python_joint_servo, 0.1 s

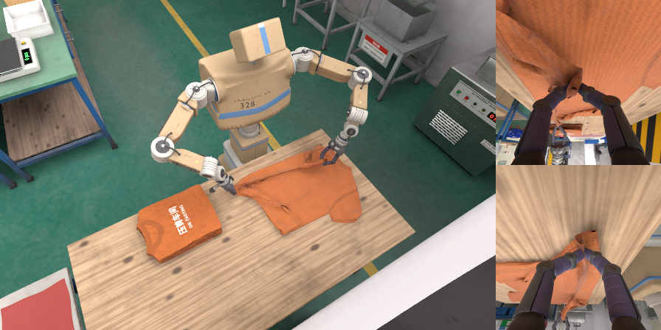R joints 77 57 -101 112 -55 -3 -37, 326 -255 853, 1 35 -94, -100 4 0, 0, tips 0 2 142, 0 11 150. L joints 84 46 -100 92 -56 11 -39, 420 229 895, 4 -43 -90, 100 8 0, 0, tips 0 4 147, 0 -11 148. Torso joints 542. Base. Camera 996 -543 2178, -49 26 -83, 46 89 1
right.servo_j([1.341, 0.991, -1.754, 1.949, -0.959, -0.052, -0.652])
right.gripper.move(0.000)
right.move_thumb(0.000, 0.002, 0.142)
right.move_index(0.000, 0.011, 0.150)
left.servo_j([1.469, 0.810, -1.738, 1.602, -0.974, 0.201, -0.679])
left.gripper.move(0.000)
left.move_thumb(0.000, 0.004, 0.147)
left.move_index(0.000, -0.011, 0.148)
torso.move(0.542)
base.move(0.000, 0.000, 0.000)

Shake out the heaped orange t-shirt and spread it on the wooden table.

right.servo_j([1.336, 0.965, -1.759, 1.919, -0.963, -0.062, -0.655])
right.move_thumb(0.000, 0.029, 0.123)
right.move_index(0.000, -0.041, 0.106)
left.servo_j([1.463, 0.750, -1.798, 1.520, -0.928, 0.198, -0.680])
left.move_thumb(0.000, -0.032, 0.121)
left.move_index(0.000, 0.037, 0.109)
torso.move(0.540)
